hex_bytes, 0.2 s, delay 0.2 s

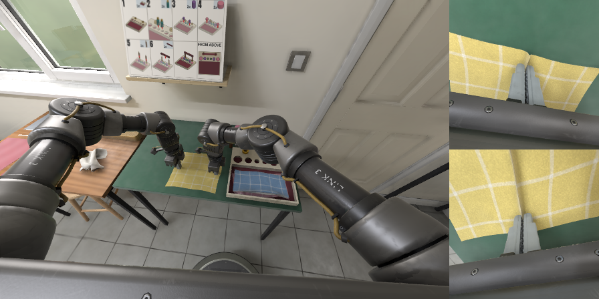R -43 654 422, 0 100 0, 15 1 99, 2. L -241 653 457, 0 100 0, 15 0 99, 2. Base. Head 3 49. Camera 1447, 0 75 66, 100 0 0

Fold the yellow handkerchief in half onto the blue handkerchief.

8047FF72D800800800FFF7FE80272D800800800FFF800800800800800
